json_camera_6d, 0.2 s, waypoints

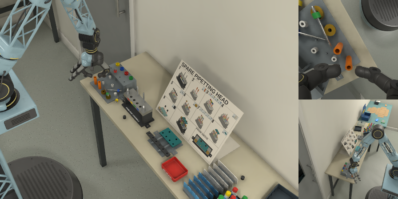R -289 -123 2117, 0 69 73, -100 1 0, 26, tips 0 -26 158, 30 125 157, 0 23 160, -30 125 157. Base. Camera 1509, 0 -69 -72
{"arm": {"position": [-0.289, -0.123, 2.117], "rotation": [0.008, 0.726, -0.688, -1.000, 0.008, -0.004], "gripper": 0.026, "thumb": [0.000, -0.026, 0.158], "index": [0.030, 0.125, 0.157], "middle": [0.000, 0.023, 0.160], "ring": [-0.030, 0.125, 0.157]}, "base": [0.000, 0.000, 0.000]}

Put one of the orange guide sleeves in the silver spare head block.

{"arm": {"position": [-0.291, -0.108, 2.133], "rotation": [0.001, 0.723, -0.690, -1.000, 0.002, 0.000], "gripper": 0.026, "thumb": [0.000, -0.026, 0.158], "index": [0.030, 0.125, 0.157], "middle": [0.000, 0.024, 0.160], "ring": [-0.030, 0.125, 0.157]}, "base": [0.000, 0.000, 0.000]}
